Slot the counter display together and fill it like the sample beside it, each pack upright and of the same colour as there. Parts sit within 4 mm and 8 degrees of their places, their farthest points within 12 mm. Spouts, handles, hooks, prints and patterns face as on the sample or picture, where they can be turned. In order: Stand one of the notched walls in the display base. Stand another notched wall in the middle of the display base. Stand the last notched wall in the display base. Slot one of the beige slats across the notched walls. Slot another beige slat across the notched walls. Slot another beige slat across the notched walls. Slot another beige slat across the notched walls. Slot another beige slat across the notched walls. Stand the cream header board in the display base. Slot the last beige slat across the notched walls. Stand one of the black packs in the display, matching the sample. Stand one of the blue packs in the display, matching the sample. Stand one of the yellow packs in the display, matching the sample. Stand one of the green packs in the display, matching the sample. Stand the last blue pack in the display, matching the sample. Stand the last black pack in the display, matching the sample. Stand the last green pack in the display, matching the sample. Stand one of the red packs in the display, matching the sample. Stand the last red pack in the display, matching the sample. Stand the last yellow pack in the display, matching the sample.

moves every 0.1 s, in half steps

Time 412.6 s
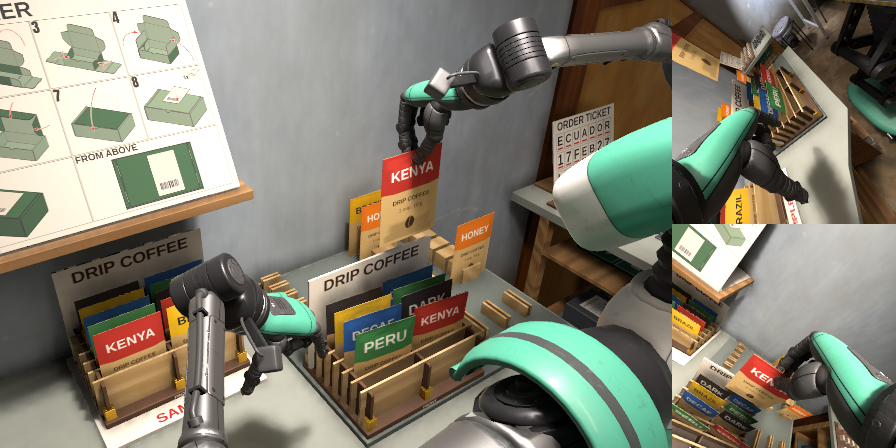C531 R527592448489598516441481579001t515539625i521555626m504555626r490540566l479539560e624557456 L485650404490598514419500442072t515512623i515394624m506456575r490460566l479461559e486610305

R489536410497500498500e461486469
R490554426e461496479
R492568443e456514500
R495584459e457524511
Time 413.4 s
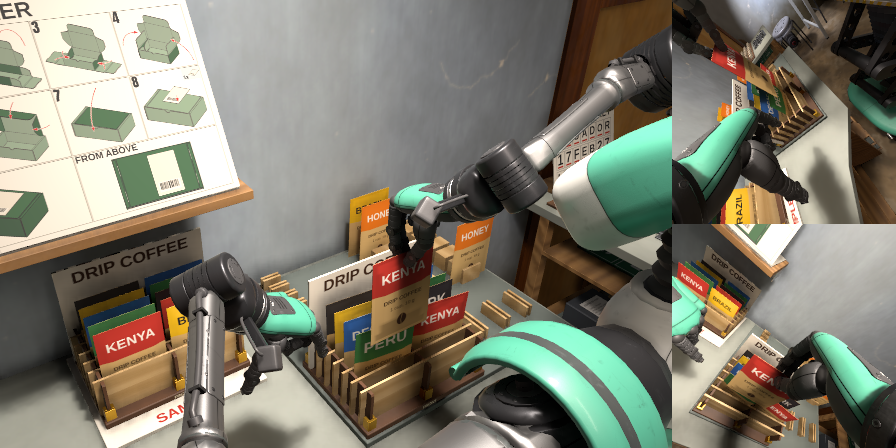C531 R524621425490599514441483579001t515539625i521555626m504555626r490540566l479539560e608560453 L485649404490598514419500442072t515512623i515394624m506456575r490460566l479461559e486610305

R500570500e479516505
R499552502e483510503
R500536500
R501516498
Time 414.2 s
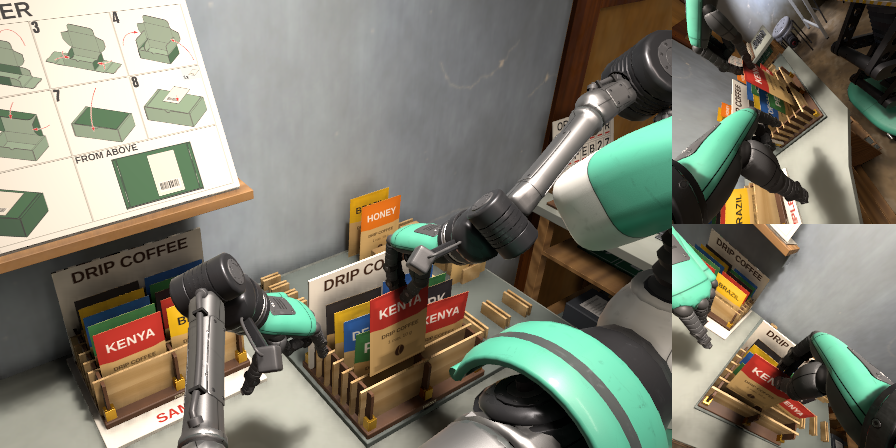C531 R524634425491599513441484579001t515539625i521555626m504555626r490540566l479539560e604563454 L485650404490598514419500442072t515512623i515394624m506456575r490460566l479461559e486610305

R500502500
R500504500499500502500
hold
hold
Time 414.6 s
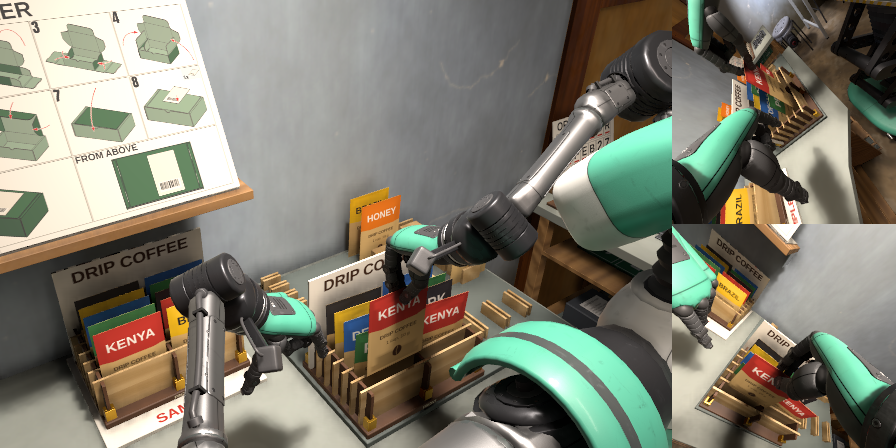C531 R524634425490599513441484579001t515539625i521555626m504555626r490540566l479539560e604563454 L485650404490598514419500442072t515512623i515394624m506456575r490460566l479461559e486610305

R502500501
hold
hold
hold
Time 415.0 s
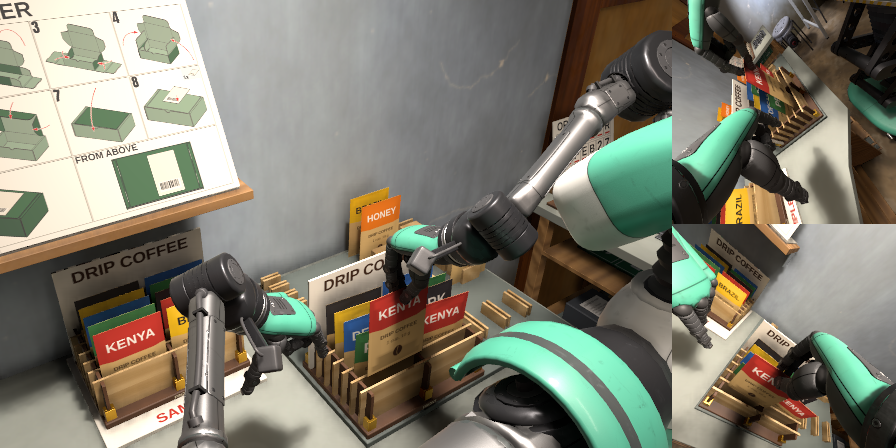C531 R524635425490599513441484579001t515539625i521555626m504555626r490540566l479539560e604563454 L485649404490598514419500442072t515512623i515394624m506456575r490460566l479461559e486610305

hold
hold
hold
hold
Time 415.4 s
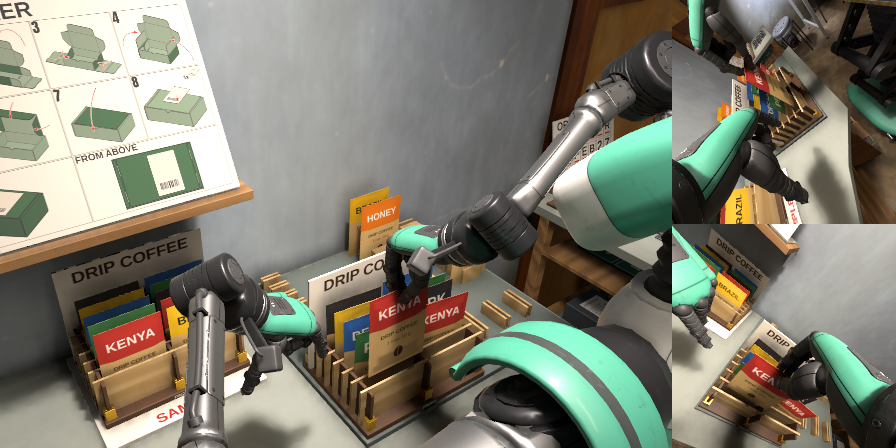C531 R524635425490599513441484579001t515539625i521555626m504555626r490540566l479539560e604563454 L485650404490598514419500442072t515512623i515394624m506456575r490460566l479461559e486610305

hold
hold
hold
hold
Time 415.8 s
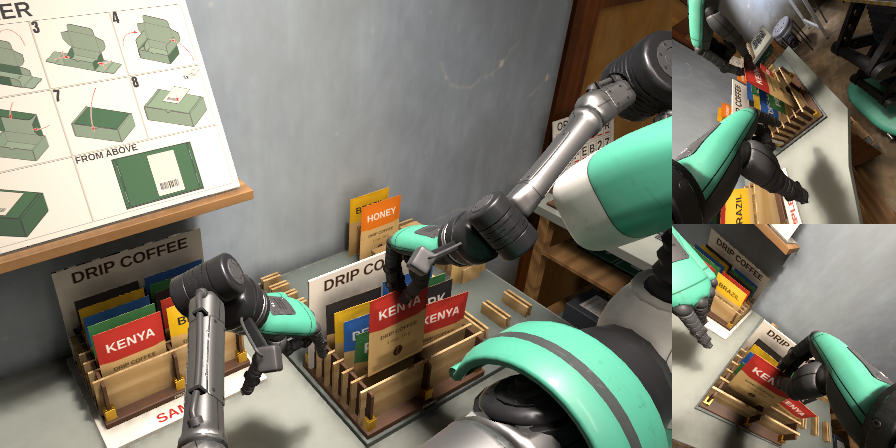C531 R524635425490599513441484579001t515539625i521555626m504555626r490540566l479539560e604563454 L485650404490598514419500442072t515512623i515394624m506456575r490460566l479461559e486610305

hold
hold
hold
hold
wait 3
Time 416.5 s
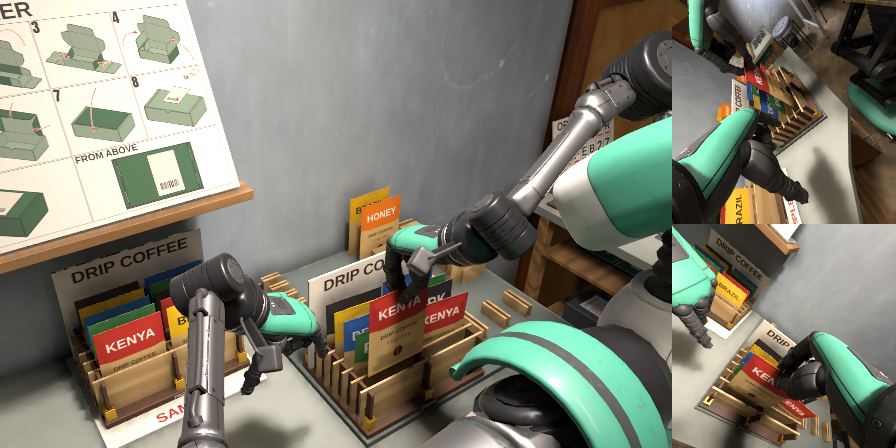C531 R524635425490599513441484579001t515539625i521555626m504555626r490540566l479539560e604563454 L485650404490598514419500442072t515512623i515394624m506456575r490460566l479461559e486610305

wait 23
R500500500
R500502500
hold
R500502500499502502500
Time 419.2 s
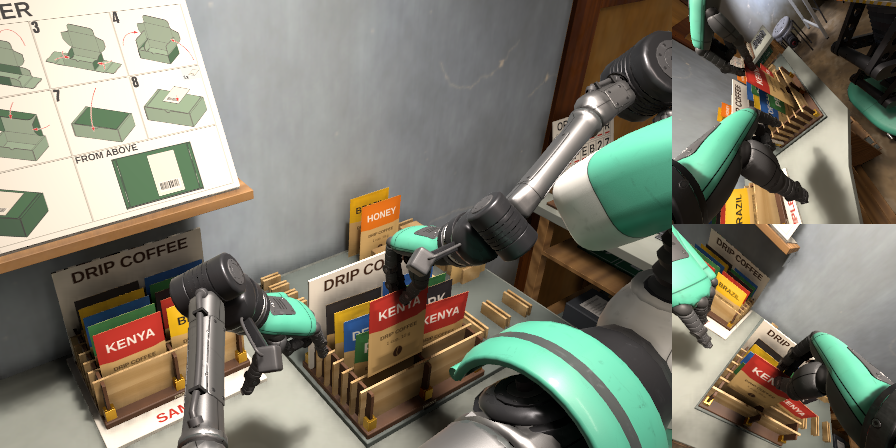C531 R524635425490599513441484579001t515539625i521555626m504555626r490540566l479539560e604563454 L485650404490598514419500442072t515512623i515394624m506456575r490460566l479461559e486610305

R499504502498502503500
R499506502498502503500
hold
R500502500499502502500
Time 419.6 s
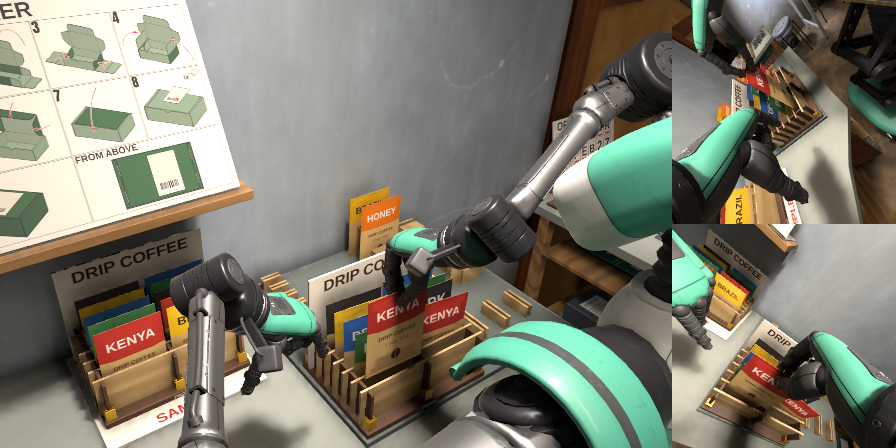C531 R524636425488599512442484580001t515539625i521555626m504555626r490540566l479539560e604564454 L485650404490598514419500442072t515512623i515394624m506456575r490460566l479461559e486610305

R500502500
R500502500499500502500
hold
hold
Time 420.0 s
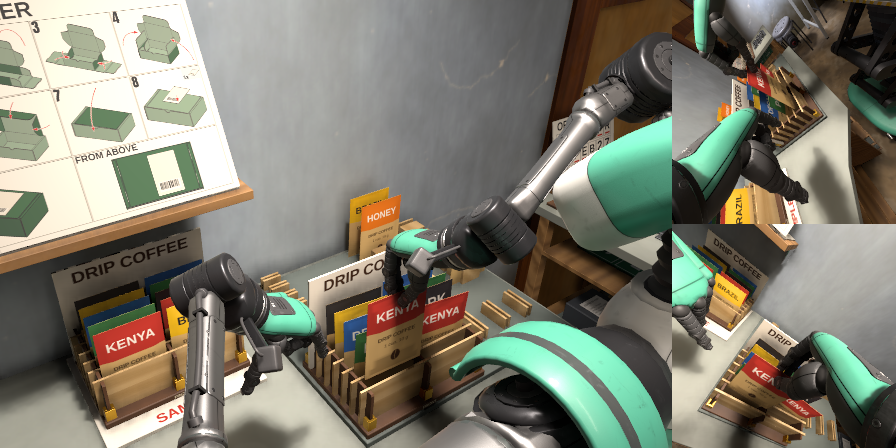C531 R524636425488599511443484580001t515539625i521555626m504555626r490540566l479539560e604564455 L485650404490598514419500442072t515512623i515394624m506456575r490460566l479461559e486610305

hold
hold
hold
hold
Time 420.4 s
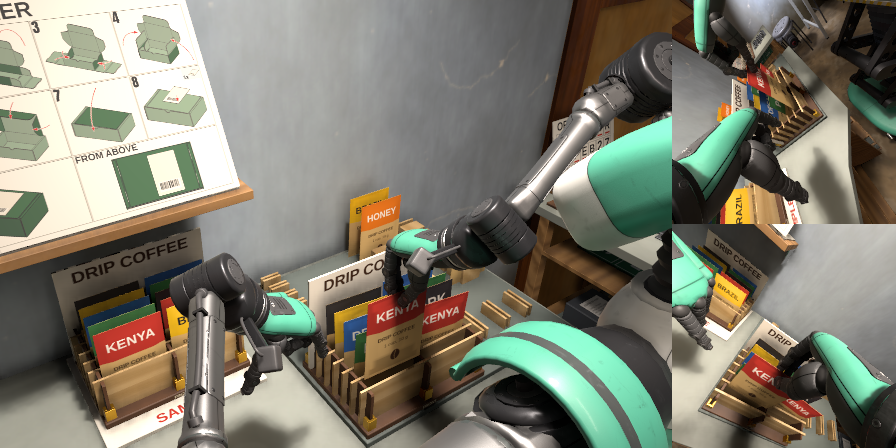C531 R524636425488599511443484580001t515539625i521555626m504555626r490540566l479539560e604564455 L485650404490598514419500442072t515512623i515394624m506456575r490460566l479461559e486610305

hold
hold
hold
hold
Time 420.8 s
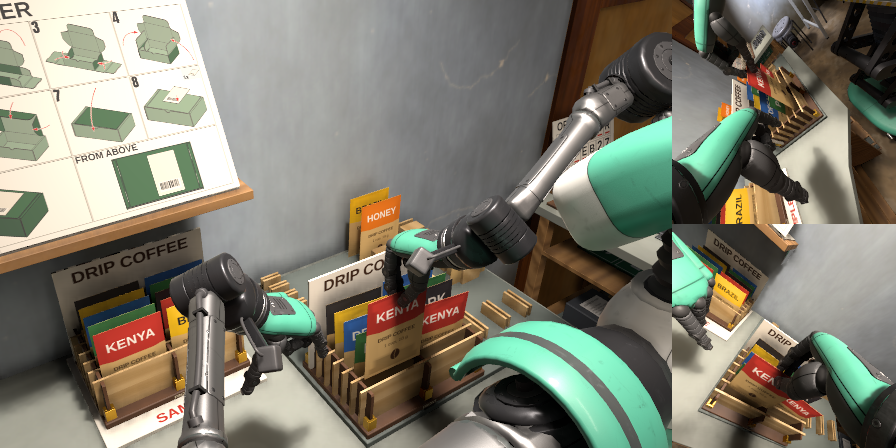C531 R524636425488599511443484580001t515539625i521555626m504555626r490540566l479539560e604564455 L485650404490598514419500442072t515512623i515394624m506456575r490460566l479461559e486610305

hold
hold
hold
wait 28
R502500501
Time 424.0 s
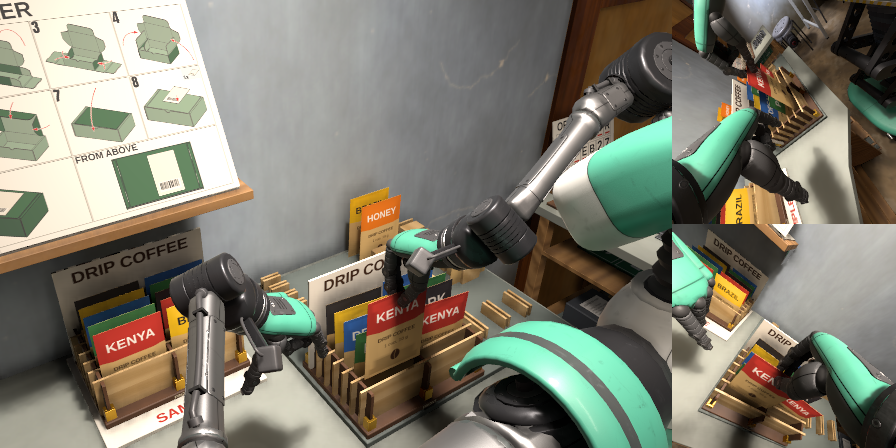C531 R524636425488599511443484580001t515539625i521555626m504555626r490540566l479539560e604564455 L485650404490598514419500442072t515512623i515394624m506456575r490460566l479461559e486610305

R502502501499500502500
R503502500
R501504498
R501504498
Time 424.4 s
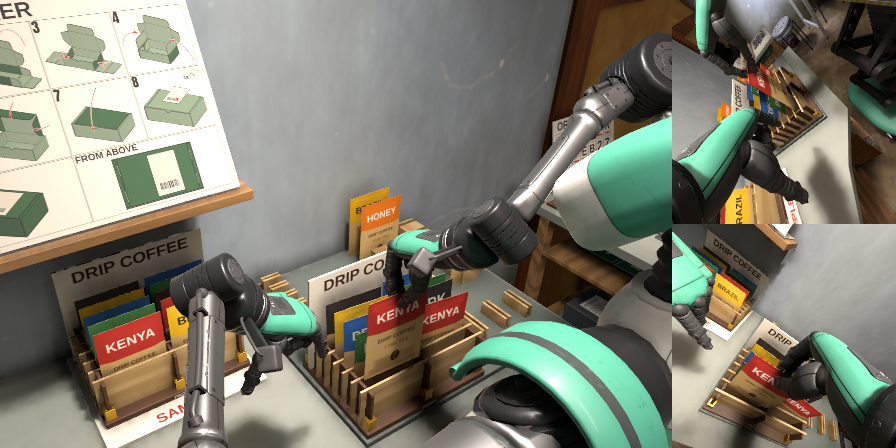C531 R524637425487599510443484581001t515539625i521555626m504555626r490540566l479539560e604564455 L485649404490598514419500442072t515512623i515394624m506456575r490460566l479461559e486610305

R500506500
R500506500499500502500
R500506500
hold
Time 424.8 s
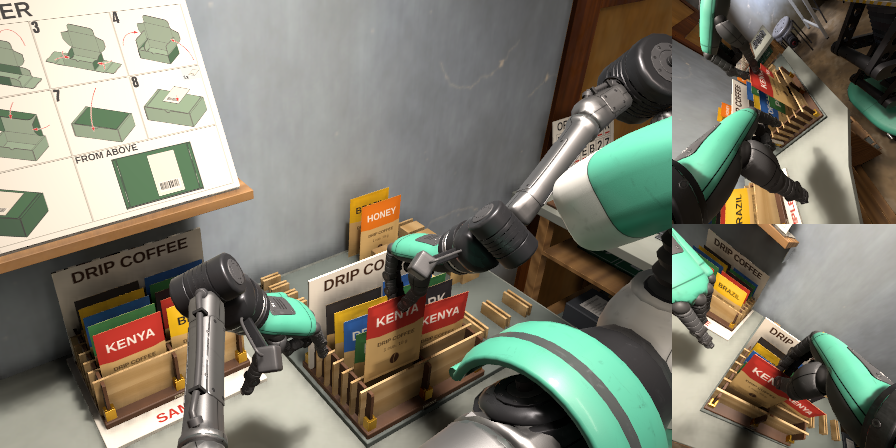C531 R524638425486599510443484581001t515539625i521555626m504555626r490540566l479539560e604565455 L485650404490598514419500442072t515512623i515394624m506456575r490460566l479461559e486610305

R503502500
R501502498
hold
hold
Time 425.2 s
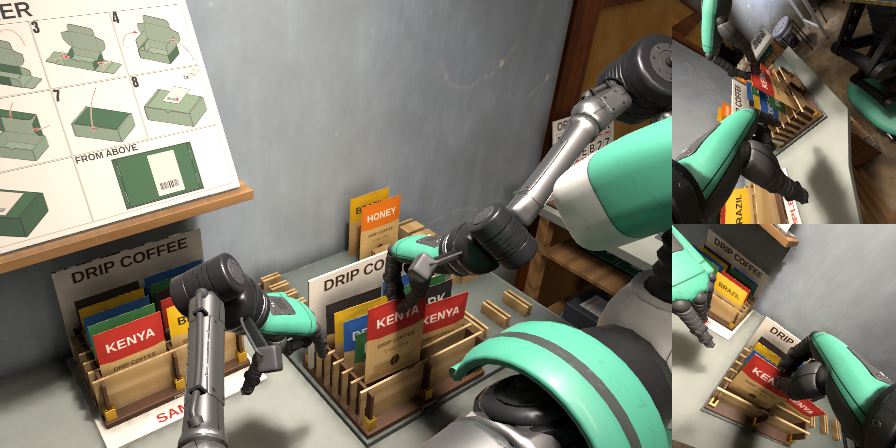C531 R524639425486599510443484581001t515539625i521555626m504555626r490540566l479539560e604565455 L485649404490598514419500442072t515512623i515394624m506456575r490460566l479461559e486610305

hold
hold
hold
hold
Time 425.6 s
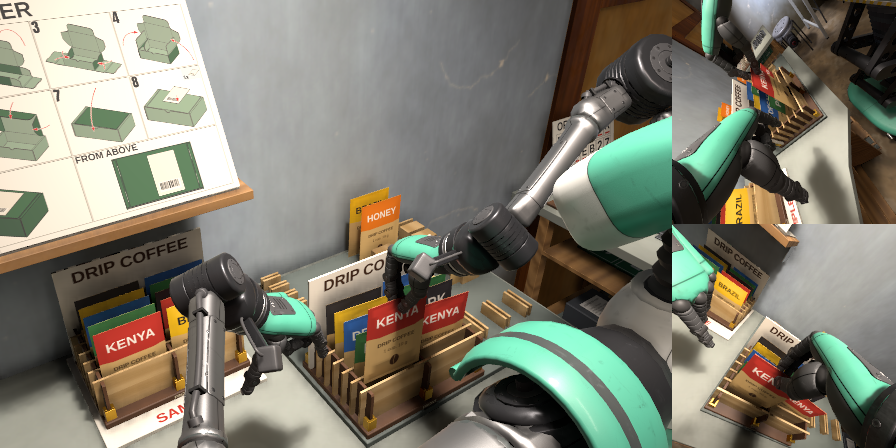C531 R524639425486599510443484581001t515539625i521555626m504555626r490540566l479539560e603565455 L485650404490598514419500442072t515512623i515394624m506456575r490460566l479461559e486610305

hold
hold
hold
hold
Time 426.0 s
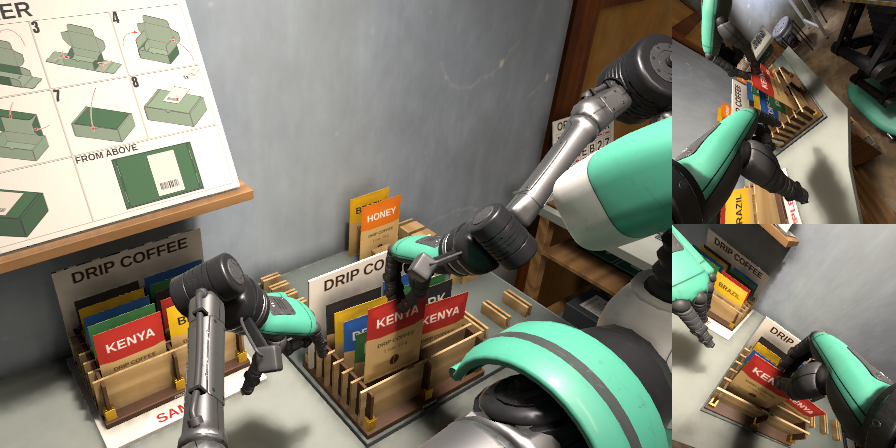C531 R524639425486599510443484581001t515539625i521555626m504555626r490540566l479539560e603565455 L485650404490598514419500442072t515512623i515394624m506456575r490460566l479461559e486610305

hold
hold
hold
hold
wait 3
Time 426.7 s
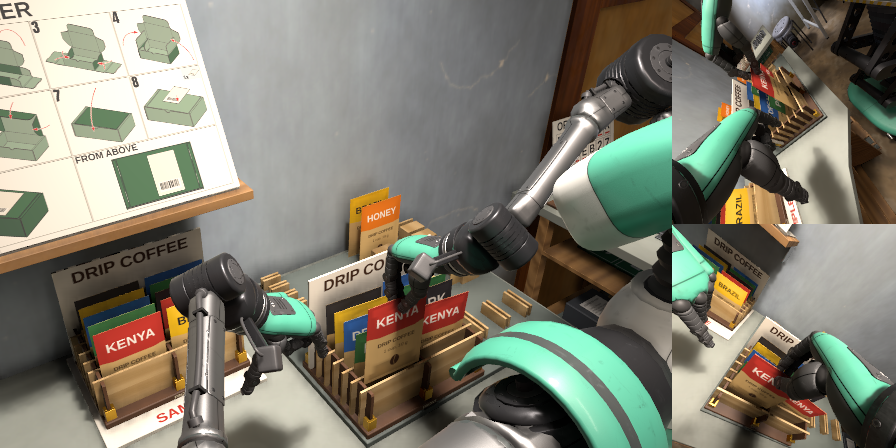C531 R524639425486599510443484581001t515539625i521555626m504555626r490540566l479539560e604565455 L485650404490598514419500442072t515512623i515394624m506456575r490460566l479461559e486610305

hold
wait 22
R500502500
R500516500500504500500
R500534497500506500500
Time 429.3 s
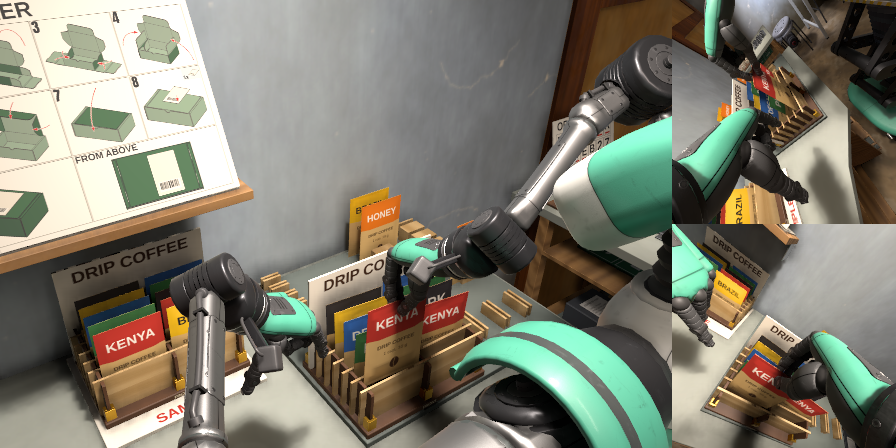C531 R524640425486599510444484581001t515539625i521555626m504555626r490540566l479539560e603565455 L485649404490598514419500442072t515512623i515394624m506456575r490460566l479461559e486610305

R500546497500510500500
R500548497500512500500
R498540499
R500532497
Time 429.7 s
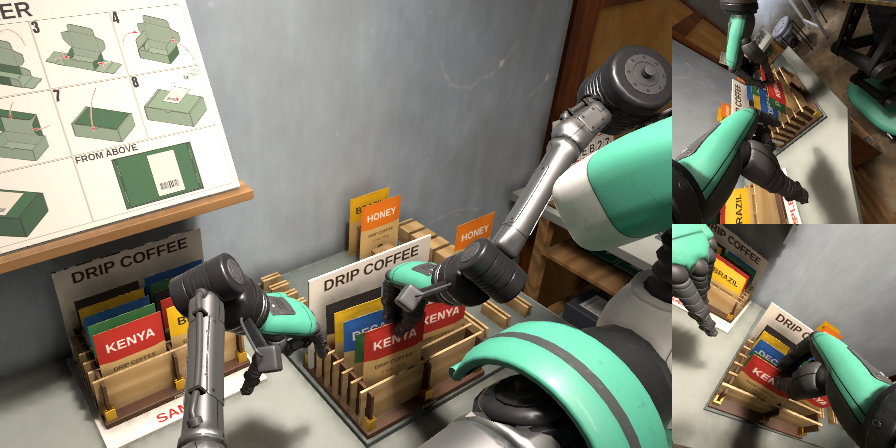C531 R524650425487599511449484585001t515539625i521555626m504555626r490540566l479539560e597568453 L485650403490598514419500442072t515512623i515394624m506456575r490460566l479461559e486610305

R500522500
R500518500
R500514500
R500514500
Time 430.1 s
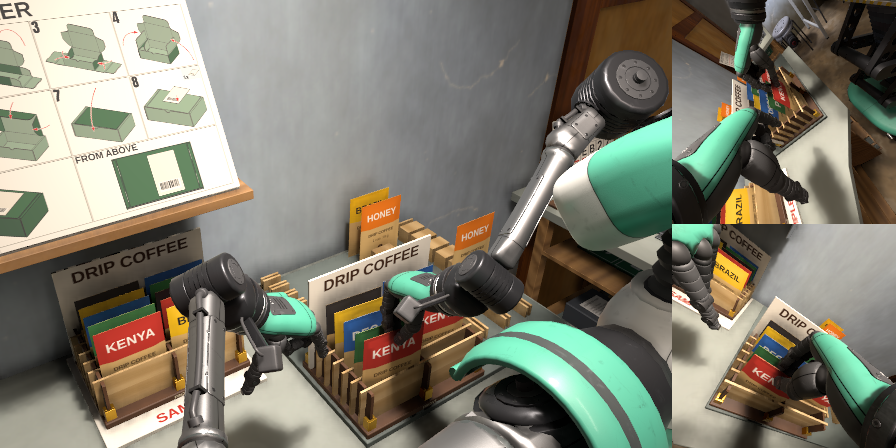C531 R524654424487599511449484585001t515539625i521555626m504555626r490540566l479539560e595570453 L485649404490598514419500442072t515512623i515394624m506456575r490460566l479461559e486610305

hold
hold
hold
hold
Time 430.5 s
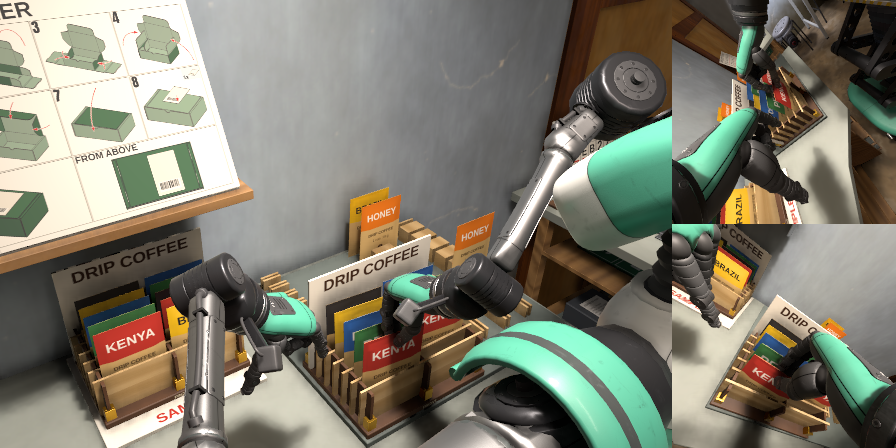C531 R524654425487599511449484585001t515539625i521555626m504555626r490540566l479539560e594570453 L485649404490598514419500442072t515512623i515394624m506456575r490460566l479461559e486610305

Rt500497500i500502501m500502500
hold
Rt500496500i500502501
Ri500502501
